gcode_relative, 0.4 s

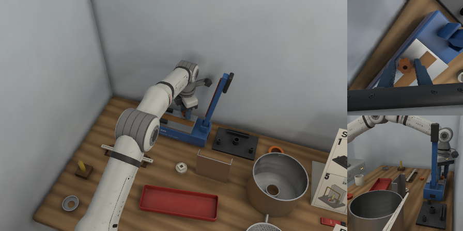R 774 -72 95, 0 0 -100, -76 -65 0, 35. Camera -16 -270 1062, 61 19 -77, 29 -96 -1

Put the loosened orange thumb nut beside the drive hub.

G91 G1 X0.3 Y0.0 Z-0.2 A-0.2 B0.1 C-14.3 S34.7
